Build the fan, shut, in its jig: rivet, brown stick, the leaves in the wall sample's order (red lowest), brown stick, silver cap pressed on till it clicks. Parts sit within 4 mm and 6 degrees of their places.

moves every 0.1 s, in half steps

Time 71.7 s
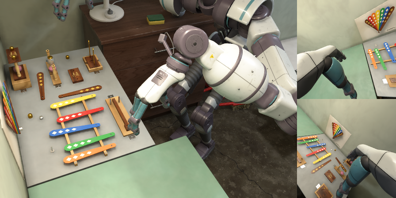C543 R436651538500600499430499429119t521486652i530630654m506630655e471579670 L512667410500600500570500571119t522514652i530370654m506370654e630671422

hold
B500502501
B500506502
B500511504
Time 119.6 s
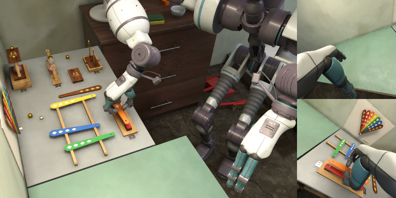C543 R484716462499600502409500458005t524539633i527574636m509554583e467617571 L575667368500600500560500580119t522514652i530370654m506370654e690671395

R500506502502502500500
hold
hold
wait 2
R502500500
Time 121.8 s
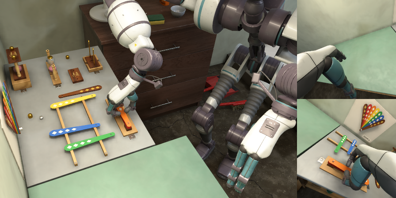C543 R486721463501600503408502461005t524539633i527574636m509554583e466619568 L575667368500600500560500580119t522514652i530370654m506370654e691671396

R500508500
R500504500
R500502500
hold
hold
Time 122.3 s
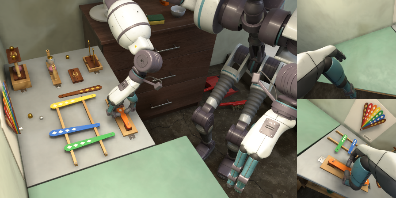C543 R486723463501600503408502461005t524539633i527574636m509554583e466619567 L575667368500600500560500580119t522514652i530370654m506370654e691671396

Rt502505498m500501499
Rt501502499i500498499
Rt499500500i500501500m500499500
Rt500499500m500499501
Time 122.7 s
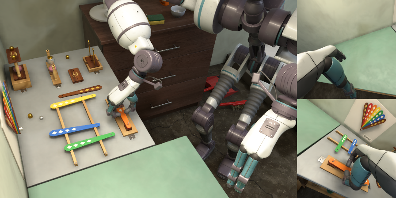C543 R486722463501600503408502461006t524539633i527574636m509555582e466619567 L575667368500600500560500580119t522514652i530370654m506370654e691671396

hold
Rt500498500i500501500
Rt500497500i500502500
Rt500495500i499507500m500500502
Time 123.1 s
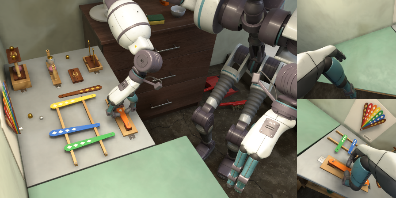C543 R486722463501600503408502461008t524537633i527576636m509554583e466619567 L575667368500600500560500580119t522514652i530370654m506370654e691671396

Rt500497500m500500506
Rt500499500m500500507
Rm500500506
Rm500500504
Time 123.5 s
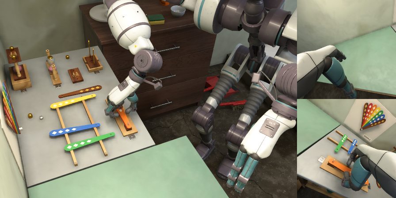C543 R486722463501600503408502461014t524534633i526582636m509554590e466619567 L575667368500600500560500580119t522514652i530370654m506370654e691671396

hold
hold
R500490500
R500480500t500502500i500498500
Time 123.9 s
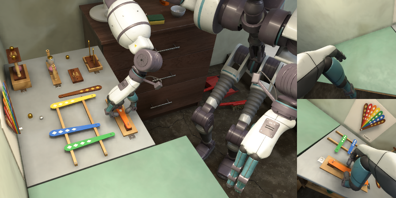C543 R486721463501600502408502461014t524534633i526582636m509554592e466619568 L575667368500600500560500580119t522514652i530370654m506370654e691671396

R496470502500496500500t500501499i500498499e501496520
R490466504500490500500t500503499i500496499m500500498
R476474511500478500500t500502500i500499500m500500501
R465488518500466500500t500501500i500499500m500501500
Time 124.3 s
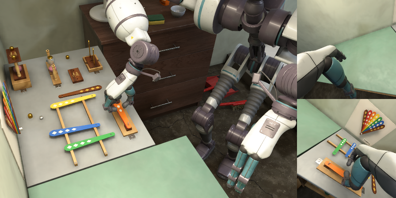C543 R483715464501600503413502450009t524537633i526579635m509554592e466618575 L575667368500600500560500580119t522514652i530370654m506370654e690671395

R451498522500456500500t500499500m500500501
R441500525498446498500t500500501
R437502529498440498500m500500501
R437500531498440500500t500501500
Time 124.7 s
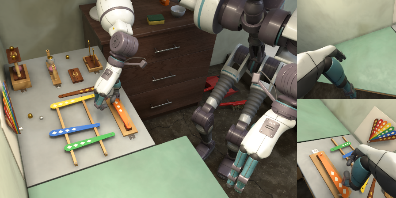C543 R472715469500600503436502424010t524537634i526579635m509554593e466625596 L575667368500600500560500580119t522514652i530370654m506370654e691671395

R441500527498444500500
R445502525498448498500
R447502522498450498500
R449500522498452498500
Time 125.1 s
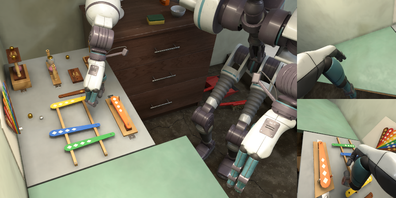C543 R459715475499600501475501403009t524537633i526579635m509554593e468630609 L575667368500600500560500580119t522514652i530370654m506370654e691671395

R451500522498454498500
R451500520498454498500
R451502520500454500500e494542506
R451504522500452500500e492548500
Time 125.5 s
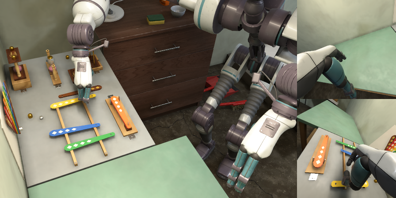C543 R448715479499600500508500400009t524537633i526579635m509554593e468637613 L575667368500600500560500580119t522514652i530370654m506370654e691671396

R447508526500450498500e492534490
R451510522500452498500
R463516516500460500500
R474520509500472500500
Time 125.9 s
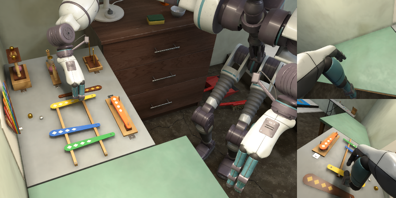C543 R439718483499600499539499408009t524537633i526579635m509554593e466642609 L575667368500600500560500580119t522514652i530370654m506370654e690671395

R486518505500486500500
R494510502
R498504502
hold
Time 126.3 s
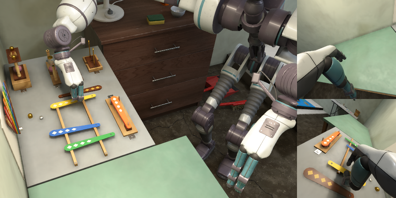C543 R438720484499600499543499409009t524537633i526579635m509554593e465643607 L575667368500600500560500580119t522514652i530370654m506370654e690671395

hold
hold
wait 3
R500506500502498500500
R500512500
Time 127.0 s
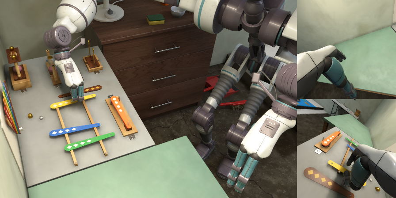C543 R438720484499600499543500410009t524537633i526579635m509554593e465643607 L575667368500600500560500580119t522514652i530370654m506370654e690671395

R500520500
R500524500
R500522500
R500516500
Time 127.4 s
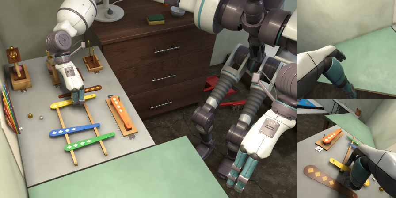C543 R438725484499600500543500410009t524537633i526579635m509554593e465643606 L575667368500600500560500580119t522514652i530370654m506370654e690671395

hold
hold
Rt500501500i500499500
Rt500504500i501495500
hold
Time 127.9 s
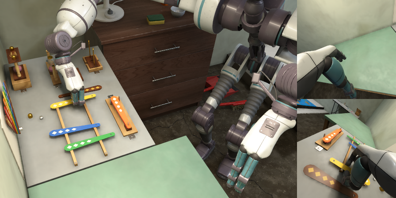C543 R438726484499600500543500410007t524538633i526578635m509554593e465644606 L575667368500600500560500580119t522514652i530370654m506370654e690671395

Rt500504500i501495500
Rt500499500i500499500
Rt500501498i500498498m500500498
Rt500502498i500497498m500499496
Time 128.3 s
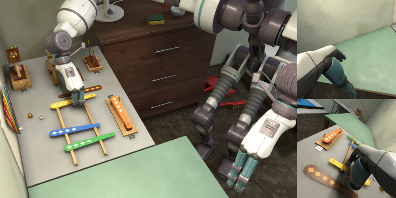C543 R438726484499600500543500410006t524539633i527575635m509554592e465644606 L575667368500600500560500580119t522514652i530370654m506370654e690671395

Rt500504499i500496499
Rm500500496
Rm500500496
Rm500500496
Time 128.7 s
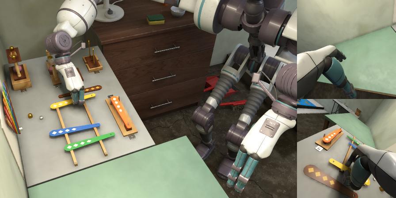C543 R438726484499600500543500410005t524539633i526575636m509554586e465644606 L575667368500600500560500580119t522514652i530370654m506370654e690671395

Rm500500496
hold
R498492500
R498474500m500501499
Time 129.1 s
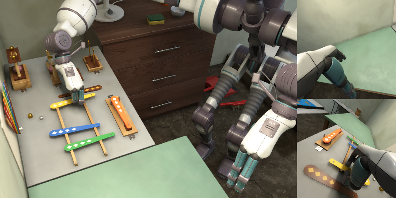C543 R437724484499600500543500410005t524539634i526575636m509554583e465644606 L575667368500600500560500580119t522514652i530370654m506370654e690671395

R504446498500504500500
R510418494500510500500
R522404489500520502500
R533402482500532502500
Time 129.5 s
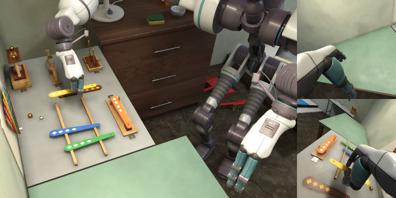C543 R441707482499600500533500406005t524539634i527575636m509555583e466639610 L575667368500600500560500580119t522514652i530370654m506370654e690671395

R545422478500544500500
R553452474500552500500e511482524
R555478473500554502500e507488512
R553490472500554502500
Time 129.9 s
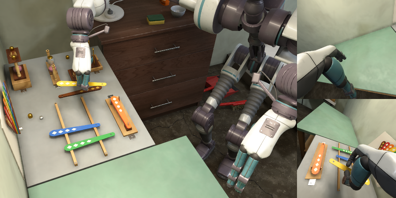C543 R452698477498600501496501400005t524539634i526575636m509555583e469635614 L575667368500600500560500580119t522514652i530370654m506370654e691671396

R553496474498552500500
R555500473498552500500
R555500473500554502500e496470466
R555502471500556502500e494468450
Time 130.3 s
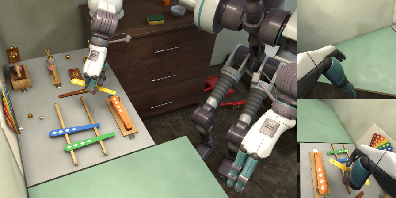C543 R462697472498600501463500407005t524539634i527575636m509555583e469629610 L575667368500600500560500580119t522514652i530370654m506370654e690671395

R557506469500558502500e491466434
R561518469500560502500
R563540469500562502500
R559560471500558500500
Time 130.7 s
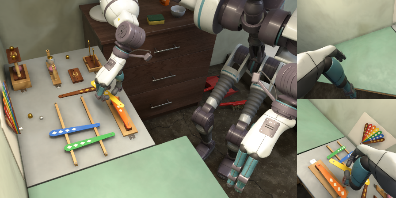C543 R476703465498600501423500436005t524539634i527575636m509555583e467620593 L575667368500600500560500580119t522514652i530370654m506370654e690671395

R549574474502550500500
R535568480502536502500
R524546489500522502500
R512524495500512500500
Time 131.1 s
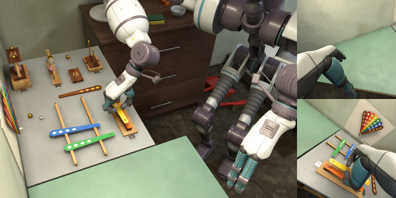C543 R483716462499600502410500456005t524539634i527575636m509555583e466618572 L575667368500600500560500580119t522514652i530370654m506370654e690671395

R506510500
R502504500500502500500
R500500500500502500500
hold
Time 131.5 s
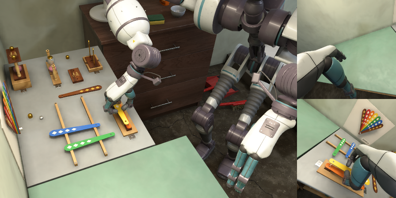C543 R484717462499600502409500458005t524539634i527575636m509555583e466618570 L575667368500600500560500580119t522514652i530370654m506370654e690671395

hold
R500500500
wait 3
R504502502
R506502502500502498500
R508502504
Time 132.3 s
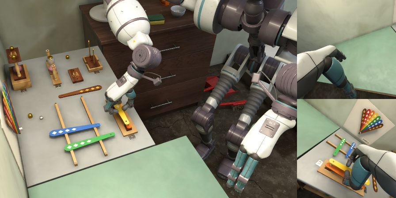C543 R484717462500600502409501458005t524539634i527575636m509555583e466618570 L575667368500600500560500580119t522514652i530370654m506370654e690671395

R510502504498502498500
R510502504498502498500
R508502504
hold
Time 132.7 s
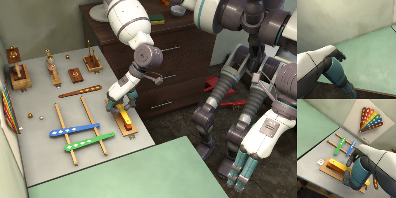C543 R486717463501600501409501460005t524539634i527575636m509555583e466618570 L575667368500600500560500580119t522514652i530370654m506370654e690671395

R500502500
R500504500t502504498
R500508500
R500510500e496514498
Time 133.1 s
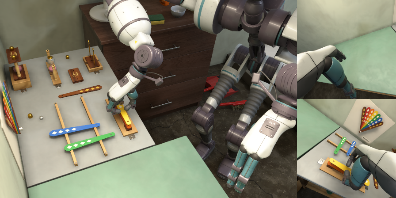C543 R486718463501600501409501460005t524539633i527575636m509555583e466619570 L575667368500600500560500580119t522514652i530370654m506370654e690671395

R500512500e496512498
R500512500
R500510500
R500510500
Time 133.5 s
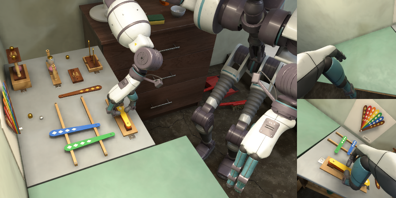C543 R486720463501600502409501460005t525539633i527575636m509555583e466621569 L575667368500600500560500580119t522514652i530370654m506370654e690671395

R500510500
R500508500
hold
hold
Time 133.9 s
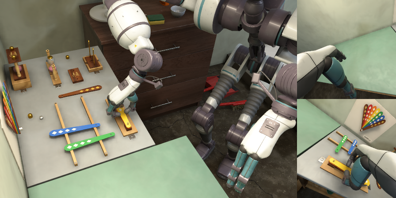C543 R486722462501600502409501460005t525539633i527575636m509555583e465621569 L575667368500600500560500580119t522514652i530370654m506370654e690671395

hold
Rt500502499i500498499
Rt501500500i500499500
Rt500499500i500501500
Rt500499500
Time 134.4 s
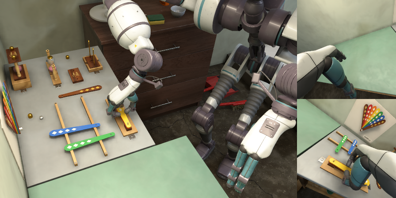C543 R486722462501600502409501460006t524539633i527575636m509555583e465621569 L575667368500600500560500580119t522514652i530370654m506370654e690671395

Rt500498500i500502500
Rt500498500i500502500
Rt500495500i499506500m500500502
Rt500496500m500499506
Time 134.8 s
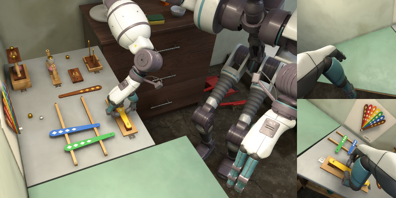C543 R486722463501600502409501460009t524537633i526577636m509555583e465621569 L575667368500600500560500580119t522514652i530370654m506370654e690671395

Rt500498500m500500507
Rm500500506
Rm500500504
Rm500500503
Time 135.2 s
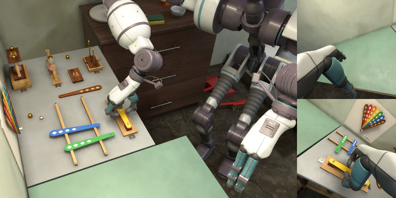C543 R486722463501600502409501460014t524534633i526582636m509554591e465621569 L575667368500600500560500580119t522514652i530370654m506370654e690671395

hold
hold
R500492500
R500482500t500502500i500498500
R498472498500498500500i500498499
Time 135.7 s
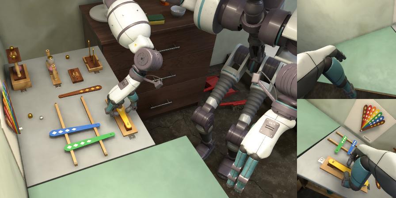C543 R486721463501600502409501460014t524534633i526582636m509554593e466620569 L575667368500600500560500580119t522514652i530370654m506370654e690671395

R496466494500492500500t500503499i501496498m500500498
R489474486500480500500t500501500i500499500m500500501
R483488479500468500500i500498500m499500500
R477498469498456500500t500502499i500497499m500500497
